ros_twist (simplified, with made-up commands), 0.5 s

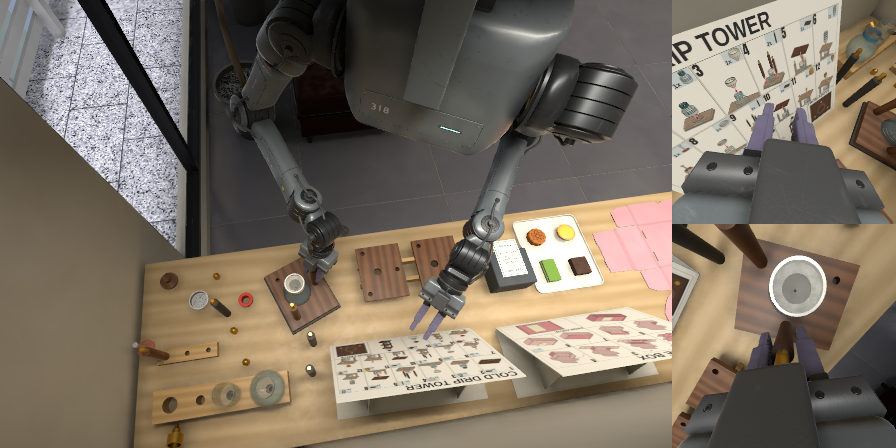R 293 -146 123, 25 -7 -96, -25 -97 1, 31. L 358 166 226, 79 -18 -59, -26 -96 -5, 26. Base. Camera 586 33 1164, -40 -15 -90, -37 93 0

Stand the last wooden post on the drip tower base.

right_twist: {linear: {x: 0.001, y: 0.000, z: 0.000}, angular: {x: 0.00, y: 0.00, z: -0.01}}
right_gripper: {position: 0.036}
left_twist: {linear: {x: 0.000, y: 0.000, z: 0.000}, angular: {x: 0.00, y: 0.00, z: 0.00}}
left_gripper: {position: 0.026}
cmd_vel: {linear: {x: 0.000, y: 0.000}, angular: {z: 0.000}}
